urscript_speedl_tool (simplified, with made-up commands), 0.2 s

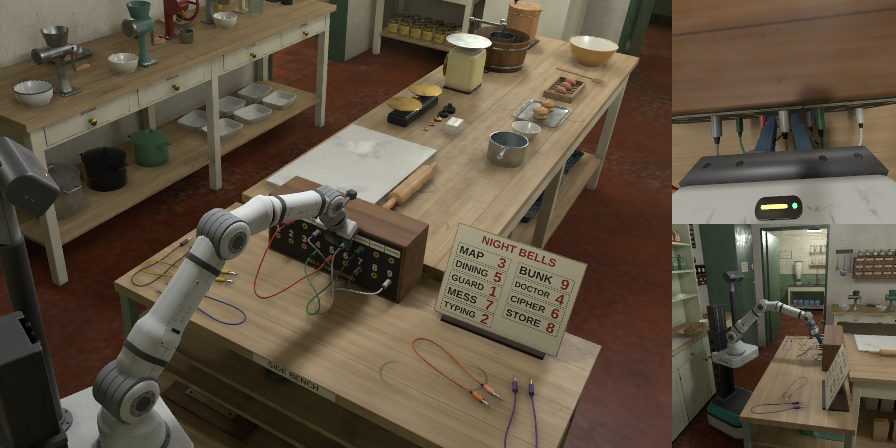R 86 1144 1684, 24 88 41, 85 1 -53, 20. Base. Camera 1297, 3 54 84, 100 -6 0

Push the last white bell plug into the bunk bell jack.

speedl(in_tool([-0.003, 0.000, -0.013, 0.00, 0.00, 0.00]), a=5)
rq_move(193)
set_base([0.000, 0.000, 0.00])
